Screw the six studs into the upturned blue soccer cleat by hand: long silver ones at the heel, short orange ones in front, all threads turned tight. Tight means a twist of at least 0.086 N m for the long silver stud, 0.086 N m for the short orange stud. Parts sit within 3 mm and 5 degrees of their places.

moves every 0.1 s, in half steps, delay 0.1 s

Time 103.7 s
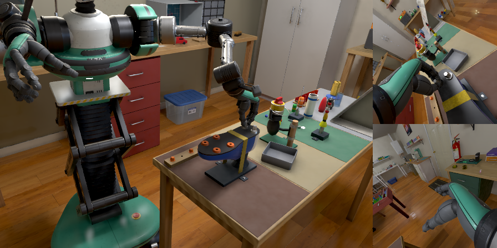C528 R436551389581553474473494404096t515488623i521606624m504606625r487607622l472604602e329567431 L558610472502600506421506438005t514464624i524446625m506442625r490457556l478458551e536549536

hold
L501502502500502500500i499505498
L501502502498516501500
L501502502495534503500
L502502504495556504500
L502502504495574504500
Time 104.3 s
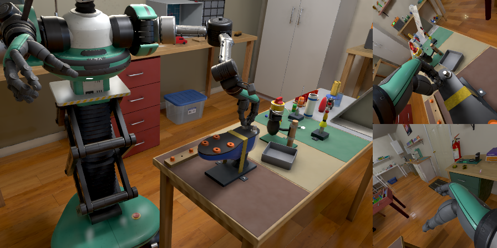C528 R436551390581553474473494404096t515488623i521606624m504606625r487607622l472604602e329567431 L558610472502600503410503457005t515464624i524447624m505442625r490457556l478458551e537549543

L502502504495592504500
L500502504496604506500
L499502503498610505500
L501502502497612503500
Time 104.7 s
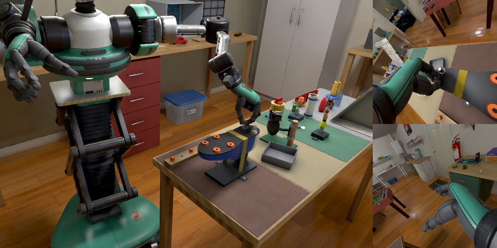C528 R436551390581553474473494404096t515488623i521606624m504606625r487607622l472604602e329567431 L558610472500600501401499516005t515464624i524446624m505442625r490457556l478458551e536551558

L499500503498610501500
L499500503497608499500
L501500502497602499500
L501500502498594501500
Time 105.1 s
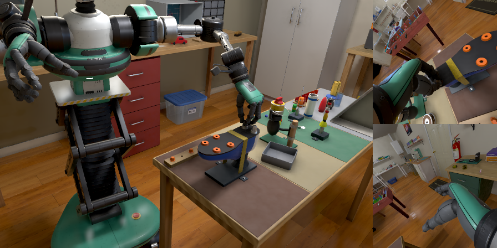C528 R437551390581553474473494404096t515488623i521606624m504606625r487607622l472604602e329567431 L558610472499600501441499581005t515464624i524446624m505442625r490457556l478458551e532553574

L503500501498590501500
L503500501498588501500
L503500501498590501500
L503502501498598501500e519490447
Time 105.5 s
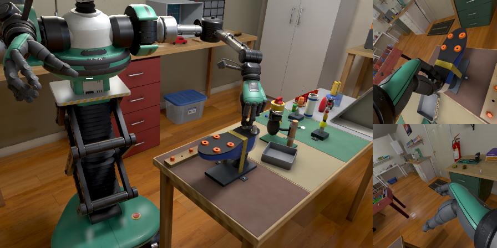C528 R436551390581553474473494404096t515488623i521606624m504606625r487607622l472604602e329567431 L558610473500600501509499600005t516464624i524446625m505442625r490457556l478458551e532553573

L503502501498606501500t498486495
L503500501498610501500e523488408
L502500499498612501500
L502500499500612500500
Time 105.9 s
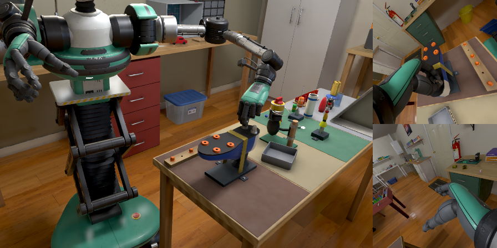C528 R437551390581553474473494404096t515488623i521606624m504606625r487607622l472604602e330568431 L558610473500600500575500566005t515463624i524446625m505442625r490457556l478458551e536551556

L500498500500612500500
L499496498500612500500e493496380
L499496498501608502500
L499494498501572502500
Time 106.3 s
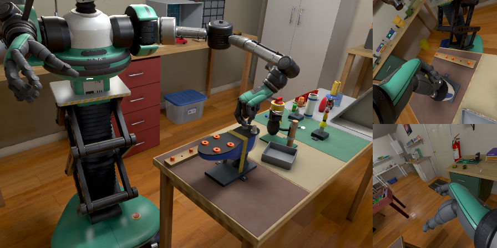C528 R437551389581553474473494404096t515488623i521606624m504606625r487607622l472604602e330567431 L558610473500600499600500493005t515463624i524446625m505442625r490457556l478458551e535551533

L497494499502530499500
hold
L498496501500502500500
hold
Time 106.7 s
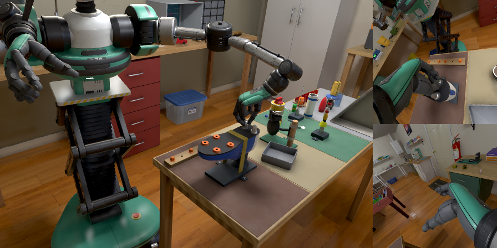C528 R437551390581553474473494404096t515488623i521606624m504606625r487607622l472604602e329567431 L558610473499600500598500480005t514464624i524446625m505442625r490457556l478458551e535551529

hold
L498498501
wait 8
L498496501500498500500t499493498i499503499m500505498
L497496499500496500500t500499500i500500501m500501500
L497496499500490500500t500501500i500499500m500499500
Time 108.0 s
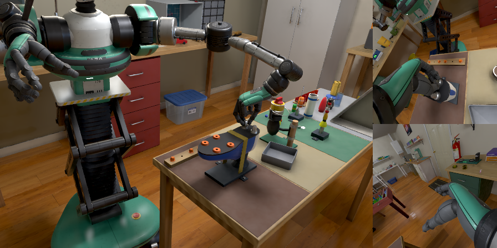C528 R437551389581553474473494404096t515488623i521606624m504606625r487607622l472604602e329567431 L558610473499600500598501481005t514464624i524446624m505442625r490457556l478458551e535551529

L497496499500480500500t500501500i500498500m500498500
L498498501500462500500t500501499i500497499m500497499
L500498500500440500500t500502500i500497500m500497500
L500498500500416500500t500505499i500492500m500495500r500502504l500501503
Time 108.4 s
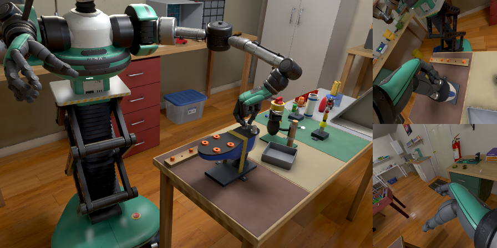C528 R437551389581553474473494404096t515488623i521606624m504606625r487607622l472604602e329567431 L558609473499600500600501496010t514467625i524444625m505440625r490457556l478458551e535552533

L498498501499398498500i500491500r500501503e508492607
L499500503500388500500m501498500r500502507l501502506
L499498503500386500500t501501500i500497500r500501504l500501503
L499498503500386500500i500500501r500500504
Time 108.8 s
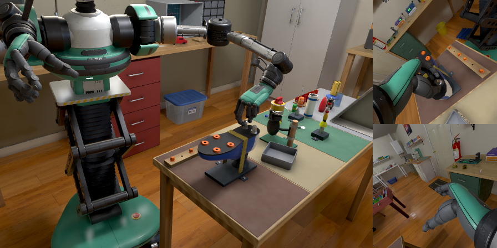C528 R437551390581553474473494404096t515488623i521606624m504606625r487607622l472604602e329567431 L558609472500600501580500560021t514471624i524435625m506435625r490458560l478460554e537551553

L500498500499388498500r500500502l500500502
L499500498499396498500r500500502
L499498498497404499500r500500502
L499498498499408498500r500500502l501500502
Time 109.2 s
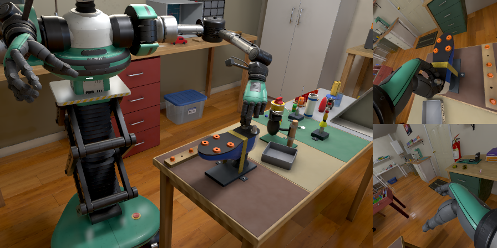C528 R437551390581553474473494404096t515488623i521606624m504606625r487607622l472604602e329567431 L558609473499600501506499600021t515472624i524435626m506435625r490459564l478460558e532553574

L497500499500410500500r500501501
L497500499500410500500r500501501
L501500497500404500500
L503500497502398499500
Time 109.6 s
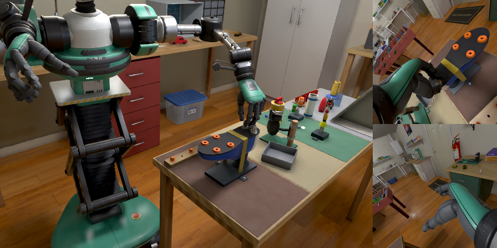C528 R437551390581553474473494404096t515488623i521606624m504606625r487607622l472604602e329567431 L558609473499600500444499583021t515472624i524435626m506436625r490460566l479461559e531553575

L503500497502394499500e524488438
L502500499502390499500
L502498499501386497500
L502502499504384498500e517484390
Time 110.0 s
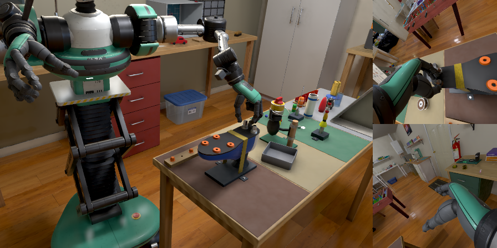C528 R437551390581553474473494404096t515488623i521606624m504606625r487607622l472604602e329567431 L558609472499600499405499531021t515472624i524435626m506436625r490460566l479461559e534551566

L502502499504384500500
L502500499504386500500
L500502500503386501500e495500403
L498502501503386501500
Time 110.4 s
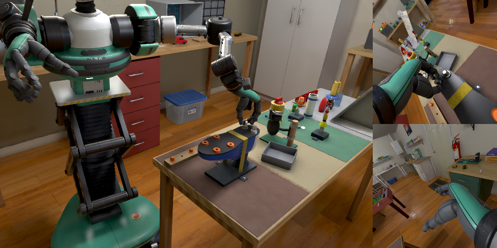C528 R437551389581553474473494404096t515488623i521606624m504606625r487607622l472604602e329567431 L558609472500600499412499452021t515472624i524435626m506436625r490460566l479461559e537549544

L498502501503386501500e485488415
L499504503503390501500e481470425
L503496501502424499500
L500496500500466500500e493490481
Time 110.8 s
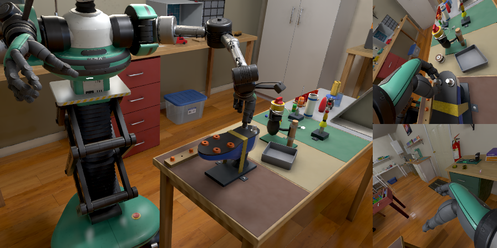C528 R437551389581553474473494404096t515488623i521606624m504606625r487607622l472604602e329567431 L558610472499600500475500403021t515472624i524435626m506436625r490460566l479460559e534547527

hold
hold
L501498502500504500500i500503500m500501500
L500498500500506500500t500496500i500506500m500505500e498486501
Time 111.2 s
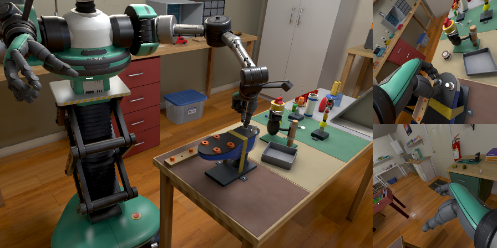C528 R437551390581553474473494404096t515488623i521606624m504606625r487607622l472604602e329567431 L558610472499600500490500401021t515472624i524435626m506436625r490460566l479460559e533546525

L500498500500508500500e498484496
L500498500500512500500i500506500m500505500e499486498
L500500500500526500500t500497501m500504500
L500500500500548500500t500497501
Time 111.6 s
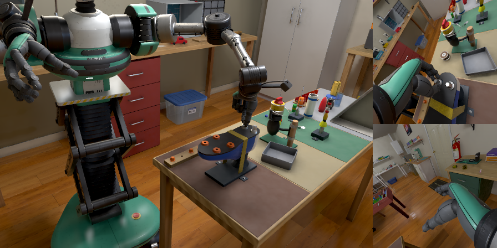C528 R437551389581553474473494404096t515488623i521606624m504606625r487607622l472604602e329567431 L558610472499600500482500402012t515468624i524442626m506441625r490460566l479461559e533543526

L500498500500578500500t500496500m500500499
L499500503500600500500t500497499i499503499m500502499
L499500503498612501500t500491497i499506498m500505498r500500498l500500499
L498500501498614501500t501485495i498508497m499508497r500500497l500500497
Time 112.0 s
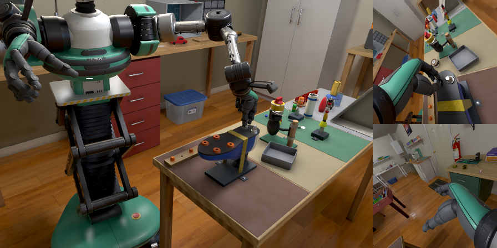C528 R437551389581553474473494404096t515488623i521606624m504606625r487607622l472604602e329567431 L558610472500600500430500429009t516467625i524444626m506442625r490460566l479461559e535541538

L498500501500614500500t500483494i498508497e505510601
L499500503500614500500r500500497
L499500503498616501500t499484494i498508498m500508497r500500497l501499498
L499500503498616501500l501499498
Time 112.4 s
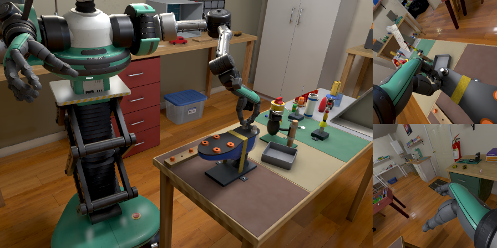C528 R437551389581553474473494404096t515488623i521606624m504606625r487607622l472604602e329567431 L558610472499600501400499503005t517465624i523445625m505443625r490460562l479460556e535545559

L501498502498612501500r500500497l501499498
L501500502498608501500t498487495i499507497m500507497l500500498
L501500502498602501500t498488496i499506497m500506497r500500497l500500498
L502500504498594501500t497490497i499505498m501505498l500500498
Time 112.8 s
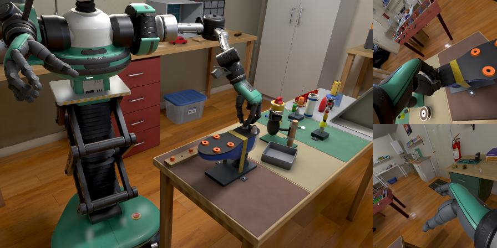C528 R437551390581553474473494404096t515488623i521606624m504606625r487607622l472604602e329567431 L558610472500600501433499574005t516465624i524446625m505443625r491460559l479459554e531552575

L502500504499588503500i499504499r499499498
L502500504499588503500t498489496i499505498m500506497l500499499
L503500503499588503500t498490497i499504499m500506498l500499499
L503500503499592503500t499492498m500506498r500499499
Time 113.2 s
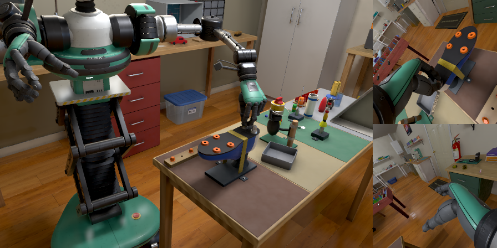C528 R437551389581553474473494404096t515488623i521606624m504606625r487607622l472604602e329567431 L558610472500600501484499599006t515465624i524446625m506442626r490459557l479459552e531552576

L503500501499598503500i499503499
L503500501499606503500r500498499l500500499
L503500501500610504500t498494498i499503499m500505498e521482398
L503500501502614504500t498496498i499502499m500504498r500499501l500500501
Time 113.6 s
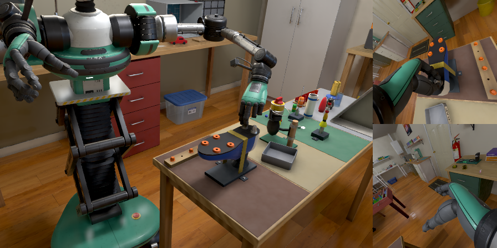C528 R437551390581553474473494404096t515488623i521606624m504606625r487607622l472604602e329567431 L558610473501600500551499586006t515465624i524446626m506442626r490458556l478458551e535549564

L502500499501616502500t498497499i499501500r500500502l501501502
L500500500501616502500t499498499r500501503l501501503e495498375
L500500500501614502500t500495499i499503499m500506498
L500500500501590502500t501492497i499504498m499507497r499500500l500499500
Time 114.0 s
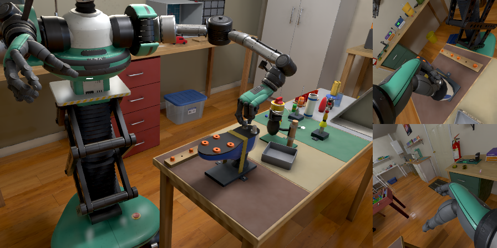C528 R437551389581553474473494404096t515488623i521606624m504606625r487607622l472604602e330567431 L558610473500600500598500521007t514465624i524445626m506442625r490458558l479459553e536548540

L500500500501546502500t501492498m500506498r500499498l500499499
Ll500499498
hold
Lr500500499
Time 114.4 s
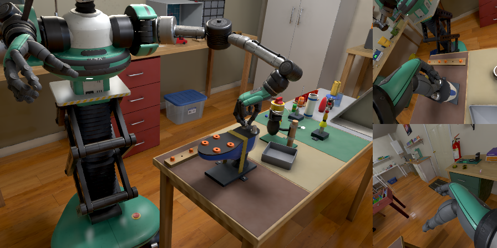C528 R437551389581553474473494404096t515488623i521606624m504606625r487607622l472604602e330567431 L558610472499600500598501480006t514465624i524446625m506443625r490457557l478458552e534549528

Lt500496499i499502500m500503499
L499498503t500500499i500499500m499500500r500500501l500500501
L501498502499494498500t500501500m500499500r500500501
L500498500500486500500t500501500i500498500m500498500
L500496500500470500500t500502500i500497500m501497500
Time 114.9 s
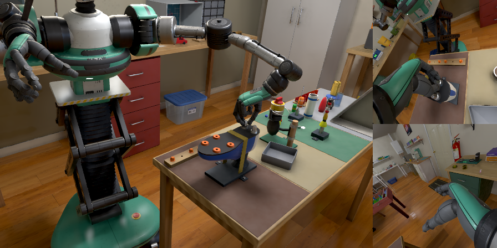C528 R437551389581553474473494404096t515488623i521606624m504606625r487607622l472604602e329567431 L558610473499600500598501482008t514467624i524445625m506442626r490457558l478458552e534549529

L498498501500450500500t500503500i500497500m500497500e509492544
L498498501500428500500t501505500i500491500m500493500r500501502l500500502
L499498503500406500500t501503500m500495499r500502503l501502505
L501498502499392498500i500495500r500501503
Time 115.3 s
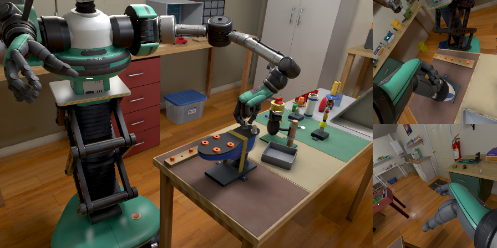C528 R437551389581553474473494404096t515488623i521606624m504606625r487607622l472604602e329567431 L558610473500600501599500516015t514470624i524440625m506438626r490458558l478458553e536548538

L500498500499386498500l500501502e495502622
L498498501500388500500m500501500r500500502l500500502
L497498499498390501500
L497500499499394498500r500500502
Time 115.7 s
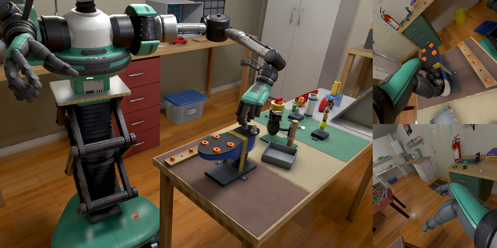C528 R437550390581553474473494404096t515488623i521606624m504606625r487607622l472604602e329567431 L558609473500600501559499581021t515471624i524435626m506435625r490459561l478460557e535548561

L499498498499402498500r500500502l500500501
L499498498499408498500
L499498498499410498500r500500502
L499498498499410498500l501501501
